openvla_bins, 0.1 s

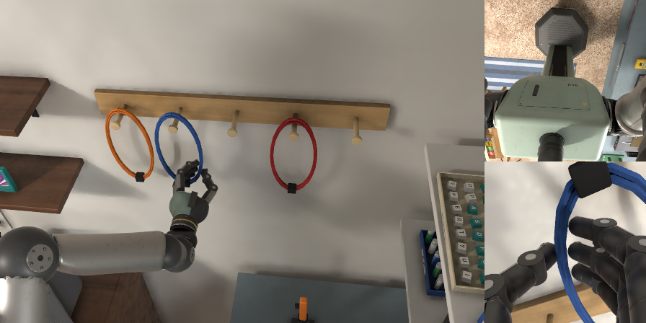R -109 27 1215, 14 -75 65, -95 -29 -13, 7, tips 0 -14 145, 23 12 146, 0 10 146, -23 12 146. L -528 109 724, 5 67 74, 99 7 -13, 126, tips 0 76 145, 23 -74 147, 0 -74 147, -23 -74 147. Camera 2263, -5 -67 -74

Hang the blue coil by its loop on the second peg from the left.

129 128 136 128 128 128 0 128 128 128 128 128 128 128 128 128 128 128 128 128 128 128 128 128 128 255 128 128 128 128 128 128 128 128 128 128 128 128
